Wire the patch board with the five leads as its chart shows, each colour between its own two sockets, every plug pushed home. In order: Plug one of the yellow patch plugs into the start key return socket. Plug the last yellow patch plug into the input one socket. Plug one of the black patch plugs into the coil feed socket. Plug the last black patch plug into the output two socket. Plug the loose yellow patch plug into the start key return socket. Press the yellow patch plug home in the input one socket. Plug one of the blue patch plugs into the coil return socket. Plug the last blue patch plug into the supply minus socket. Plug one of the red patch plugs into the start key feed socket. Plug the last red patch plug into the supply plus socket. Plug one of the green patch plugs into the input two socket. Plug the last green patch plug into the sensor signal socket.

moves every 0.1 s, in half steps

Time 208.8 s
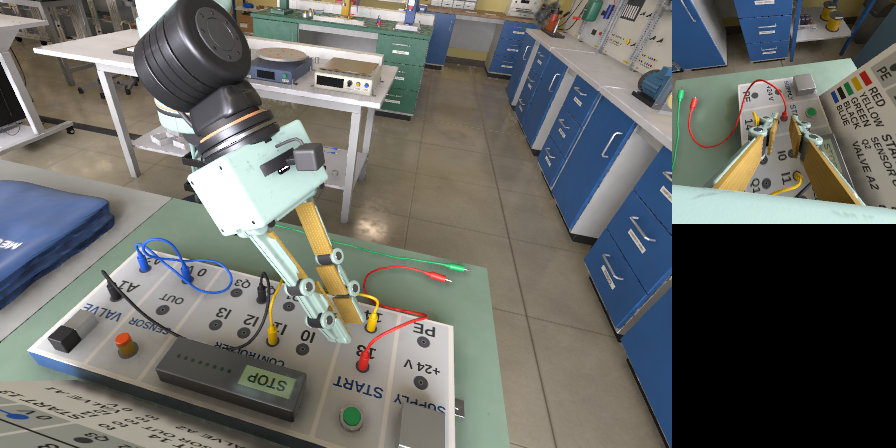C537 R508589321551581471444506417024e435452435

R480444519525524489500
R485454517527524488500
R485456517527524488500
R487458518527526488500
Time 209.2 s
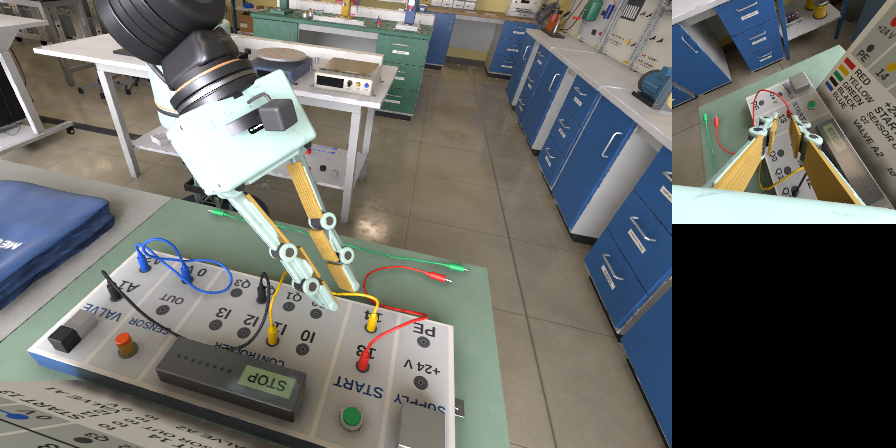C537 R505579324552581475432522430024e431443438

R491462520526526488500
R497466521526524488500
R499468522526524488500
R501474522527524488500
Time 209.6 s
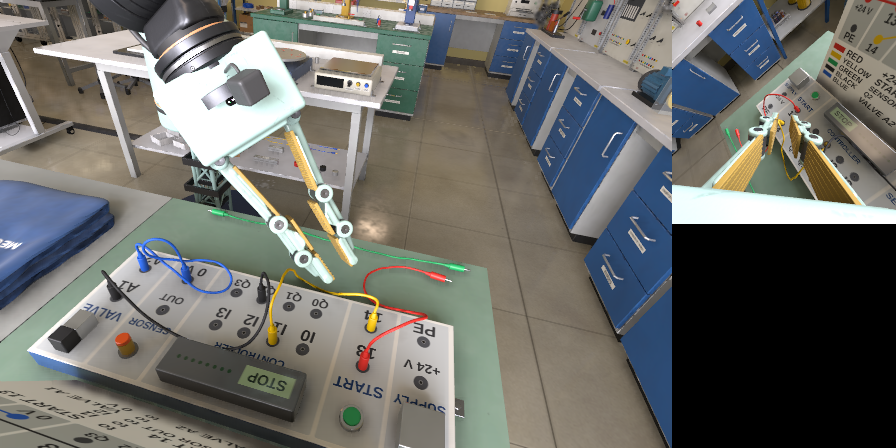C537 R504571329556580479422542454024e428437440

R503476523526524488500
R504480524526526488500
R506484525526526488500
R510488527526524488500
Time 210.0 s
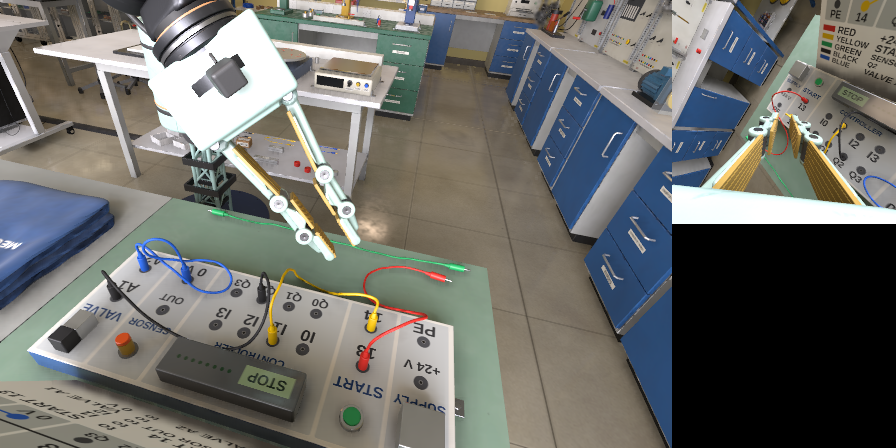C537 R505567335559579483420556479024e427432442

R512490526526524488500
R516492527525524489500
R517496530523524489500
R519500531524526487500
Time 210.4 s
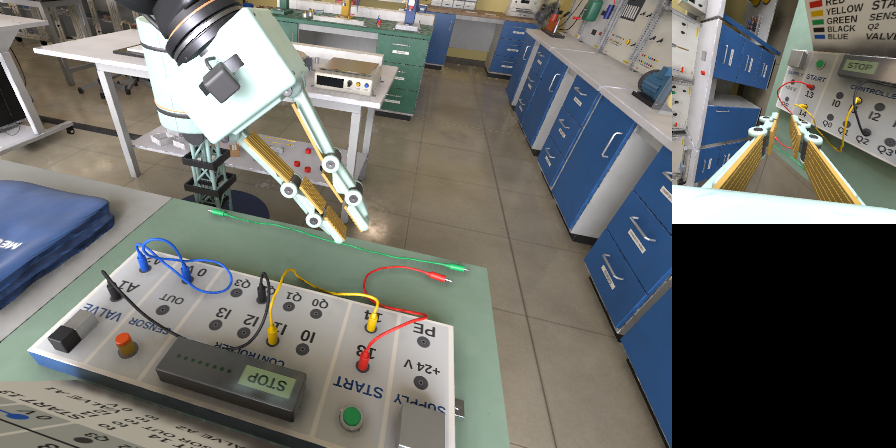C537 R508566341563576484423564506024e428429443

R519504531526526488500
R521506532526524488500
R524506533524524487500
R524508533524524487500
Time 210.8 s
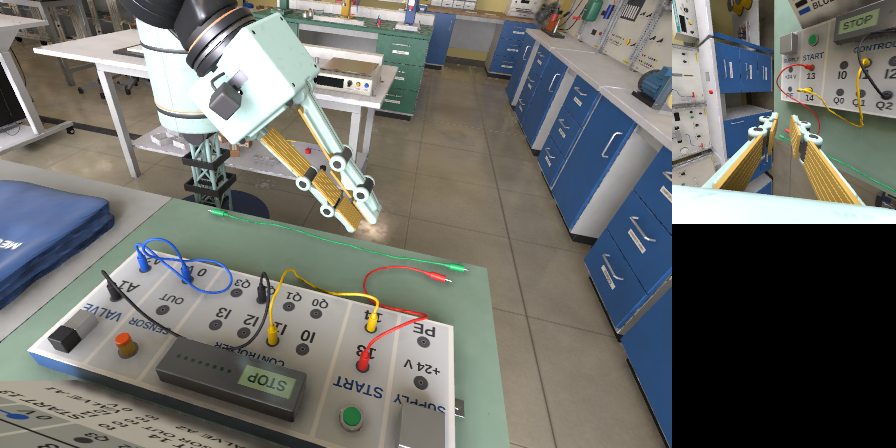C537 R512567347566573485432567529024e429427445

R525510531526524488500
R525514531526524488500
R524516533523526489500
R523518535523526489500
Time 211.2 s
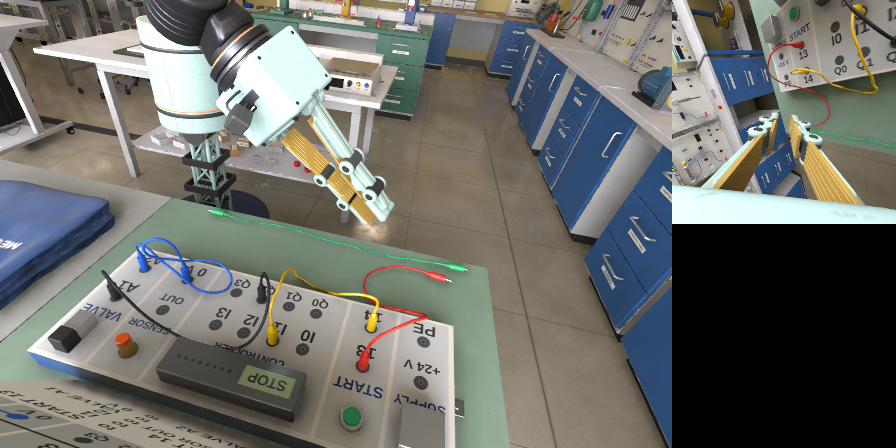C537 R519570355570569484449565556024e432427446

R524518533524524487500
R525522531526524488500
R525522531526526488500
R522522532523526489500
